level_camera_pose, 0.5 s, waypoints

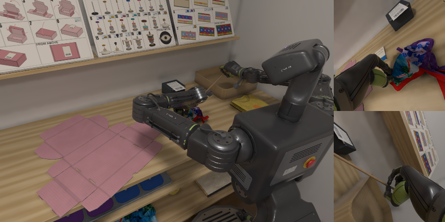R 377 547 1235, -14 63 77, -67 -63 39, 0, tips 20 36 107, 21 52 108, 7 45 63, -10 42 56, -22 42 51. L 99 676 913, -3 100 -2, 62 0 -78, 0, tips 14 -38 124, 23 -49 125, 6 -50 125, -10 -43 56, -22 -42 51. Base. Camera 1466, 1 57 82, 100 -2 0
R594637559486563577433437539000t500500500i500500500m500500500r500500500l500500500 L525669478497600498562500422000t500500500i500500500m500500500r500500500l500500500 B500500500

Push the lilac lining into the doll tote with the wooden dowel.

R594637559486562577433437539000t502508496i500493496l501499501 L519673474500600500563500423000t507456474i493521488m498520487l501500500
